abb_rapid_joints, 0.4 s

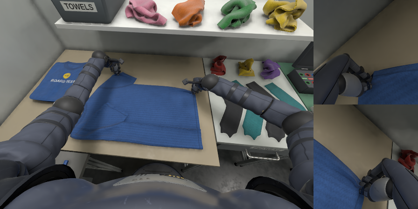R joints 55 42 -75 94 31 -62 63, 599 -197 17, 0 0 -100, 100 -4 0, 0, tips 14 38 125, 21 52 126, 4 51 126, -13 47 122, -28 49 110. L joints 51 21 -29 47 33 -54 2, 738 302 17, 1 0 -100, -100 5 0, 0, tips 14 -39 125, 22 -50 126, 4 -50 126, -12 -47 122, -28 -49 110. Torso joints 702. Base. Head 3 57. Camera 118 4 600, 54 3 -84, 5 -100 0
T_ROB_R: MoveAbsJ [54.8,42.2,-74.6,94.0,31.3,-62.0,62.8], vmax, fine, tool0;
T_ROB_R: g_MoveTo 0.0;
T_ROB_R: Set_thumb [14.3,37.8,125.3];
T_ROB_R: Set_index [21.2,51.9,126.0];
T_ROB_R: Set_middle [3.6,50.6,125.8];
T_ROB_R: Set_ring [-12.6,46.6,121.8];
T_ROB_R: Set_little [-27.6,49.1,109.5];
T_ROB_L: MoveAbsJ [51.2,21.0,-28.7,46.6,33.4,-53.8,2.1], vmax, fine, tool0;
T_ROB_L: g_MoveTo 0.0;
T_ROB_L: Set_thumb [13.7,-38.7,125.2];
T_ROB_L: Set_index [21.8,-49.8,125.5];
T_ROB_L: Set_middle [4.2,-49.8,126.4];
T_ROB_L: Set_ring [-12.5,-46.8,121.6];
T_ROB_L: Set_little [-27.9,-49.4,109.6];
Set_torso [702.2];
Set_base [0.0,0.0,0.0];
Set_head [3.0,57.3];

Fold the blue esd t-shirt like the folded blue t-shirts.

T_ROB_R: MoveAbsJ [54.5,42.9,-74.5,95.9,29.0,-62.5,64.2], vmax, fine, tool0;
T_ROB_R: Set_thumb [19.5,77.0,105.4];
T_ROB_R: Set_index [19.2,31.3,116.0];
T_ROB_R: Set_middle [5.0,39.2,120.0];
T_ROB_R: Set_ring [-12.6,46.5,121.8];
T_ROB_R: Set_little [-28.0,49.9,109.5];
T_ROB_L: MoveAbsJ [49.7,22.8,-28.2,52.4,32.7,-55.6,4.1], vmax, fine, tool0;
T_ROB_L: Set_thumb [19.4,-77.6,104.8];
T_ROB_L: Set_index [18.9,-28.5,114.7];
T_ROB_L: Set_middle [5.1,-36.9,119.4];
T_ROB_L: Set_ring [-12.4,-46.4,122.0];
T_ROB_L: Set_little [-27.8,-49.4,109.5];
